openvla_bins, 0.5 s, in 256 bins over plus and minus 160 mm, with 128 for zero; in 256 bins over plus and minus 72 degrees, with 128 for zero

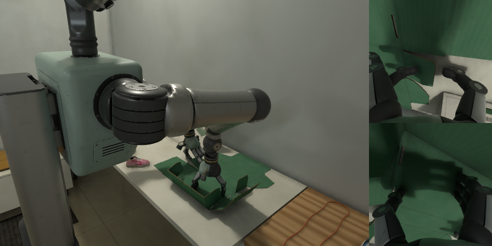R 106 294 1092, -3 92 39, -94 -16 31, 109, tips 0 -64 144, 23 63 146, 0 62 146, -23 61 146. L 54 206 1328, 18 95 27, -61 -11 78, 45, tips 0 32 129, 23 -101 131, 0 -31 130, -23 -102 130. Base. Camera 702, 2 -93 -38

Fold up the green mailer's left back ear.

128 128 128 128 128 128 190 128 128 128 128 128 128 128 128 128 128 128 128 160 117 83 131 127 131 90 128 128 128 128 128 128 128 128 128 128 128 128 128 128 128
